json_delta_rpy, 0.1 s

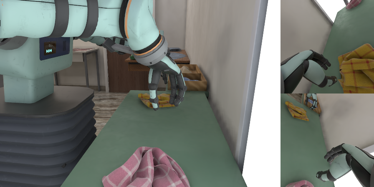R 474 -226 142, -1 0 -100, 70 71 -1, 39, tips 13 14 105, 18 65 105, 4 65 105. L 476 213 79, 0 0 -100, -75 66 0, 29, tips 12 -18 104, 18 -60 105, 3 -60 105. Base. Camera 489 -668 297, -15 95 -29, 99 15 -1

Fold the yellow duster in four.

{"left": {"position": {"x": 1.0, "y": -3.2, "z": 1.3}, "rotation": {"roll": -0.2, "pitch": 0.1, "yaw": 3.6}, "grip": 0.38, "thumb": {"thumb_x": -0.1, "thumb_y": 1.1, "thumb_z": 0.0}}}
